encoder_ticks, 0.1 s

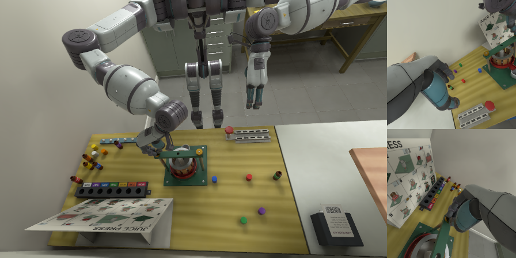R joints 104 30 -108 89 77 -109 149, 711 -200 244, 0 -2 -100, -5 -100 2, 0, tips 16 49 150, 31 63 151, 9 75 155. L joints 115 64 -102 133 63 -75 73, 547 206 362, 2 0 -100, -100 1 -2, 59, tips 21 -18 153, 34 -98 155, 9 -98 155. Torso joints 570. Base. Camera 1045 53 899, -55 -11 -82, -2 99 -13
3226,2388,822,3057,2929,807,3741,0,16,49,150,31,63,151,9,75,155,3355,2775,888,3566,2761,1195,2883,59,21,-18,153,34,-98,155,9,-98,155,570,0,0,2048

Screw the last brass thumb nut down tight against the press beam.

3225,2388,823,3053,2930,810,3739,25,22,31,153,33,84,155,9,85,154,3354,2774,888,3565,2761,1195,2883,59,21,-18,153,34,-98,155,9,-97,155,570,0,0,2048
